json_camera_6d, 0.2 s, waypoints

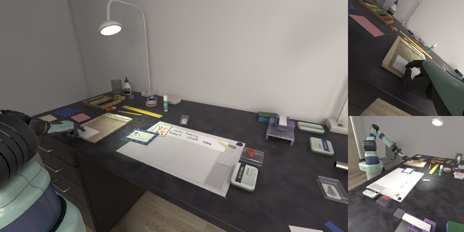R -446 109 758, 17 76 62, 50 -61 61, 0, tips 32 78 95, 29 111 121, 6 40 64, -10 38 59, -22 38 54. Camera 404, -2 -91 -41
{"arm": {"position": [-0.446, 0.109, 0.758], "rotation": [-0.848, -0.208, 0.488, 0.502, -0.610, 0.613], "gripper": 0.000, "thumb": [0.032, 0.078, 0.095], "index": [0.029, 0.111, 0.121], "middle": [0.006, 0.040, 0.064], "ring": [-0.010, 0.038, 0.059], "little": [-0.022, 0.038, 0.054]}}

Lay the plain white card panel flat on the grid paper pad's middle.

{"arm": {"position": [-0.446, 0.109, 0.758], "rotation": [-0.848, -0.206, 0.488, 0.503, -0.606, 0.616], "gripper": 0.000, "thumb": [0.032, 0.078, 0.095], "index": [0.029, 0.107, 0.122], "middle": [0.006, 0.040, 0.064], "ring": [-0.010, 0.038, 0.059], "little": [-0.021, 0.038, 0.055]}}
